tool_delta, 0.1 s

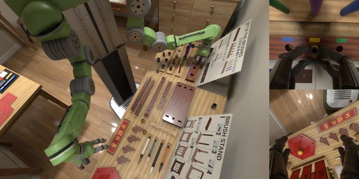R -306 688 38, 0 100 0, 79 0 61, 126, tips 18 -74 147, 18 74 147, -18 74 147, -18 -74 147. L 365 838 669, -1 100 1, 46 0 89, 23, tips 18 20 147, 18 -18 147, -18 -12 145, -18 14 145. Base. Camera 866, -13 87 48, 99 15 0

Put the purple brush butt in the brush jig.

R500500500500500500500i500500500m500500500r500500500 L500499497500499500520t500508500i500488499m500484501r500515501 B500500500
